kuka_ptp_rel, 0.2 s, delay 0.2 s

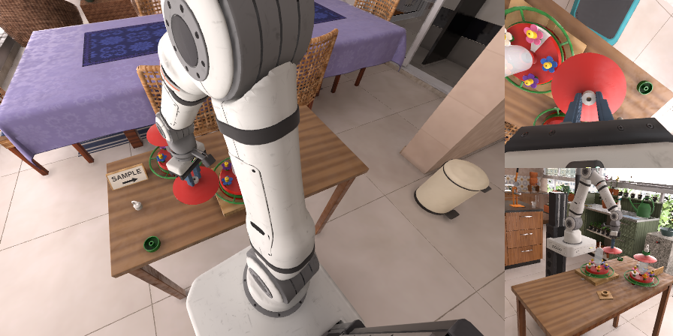R joints -10 10 132 1 37 157, 422 66 181, 1 1 -100, -53 85 1, 24. Torso joints 476. Base. Head -31 52. Camera -12 111 740, 53 -32 -79, -51 -86 0

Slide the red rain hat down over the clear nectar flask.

PTP_REL {A1 4.04, A2 -3.51, A3 -3.26, A4 0.05, A5 6.76, A6 -1.10}
GRIP(0.4)
